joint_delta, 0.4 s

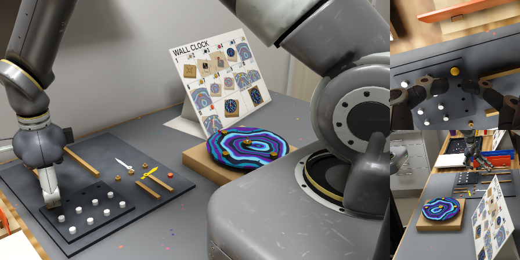R joints -24 47 1 97 -14 40 29, 599 231 53, 5 -2 -100, 98 -21 5, 18, tips 0 -22 158, 30 123 159, 0 20 161, -30 122 159. Torso joints 797. Base. Camera -107 379 529, 71 -55 -44, -62 -79 -1

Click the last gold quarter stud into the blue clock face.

R496505501491501501503501t500499500i500503497m500499500r500504496 B500500500
